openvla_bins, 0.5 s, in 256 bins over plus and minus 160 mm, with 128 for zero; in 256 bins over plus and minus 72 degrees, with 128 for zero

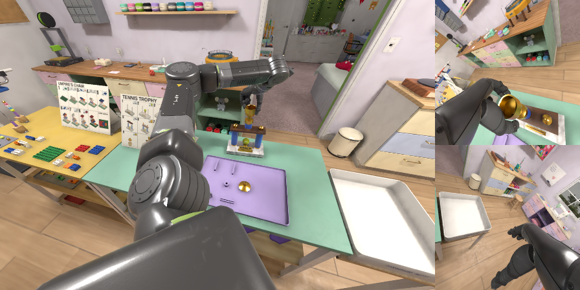R 507 226 91, 1 74 68, 91 -29 29, 96, tips 15 -12 123, 21 106 124, 4 106 125, -13 107 122, -28 104 102. L 157 -169 701, 2 73 68, 51 58 -64, 58, tips 15 -10 125, 24 -84 125, 6 -83 125, -10 -40 66, -22 -39 59. Base. Head 66 42. Camera 615, -1 -73 -68

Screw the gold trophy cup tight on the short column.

128 128 128 128 128 128 255 128 128 128 128 128 128 128 128 128 128 128 128 128 128 128 128 128 128 128 129 130 124 128 124 128 128 133 128 128 132 128 128 128 128 128 128 128 128 128 128 128 128
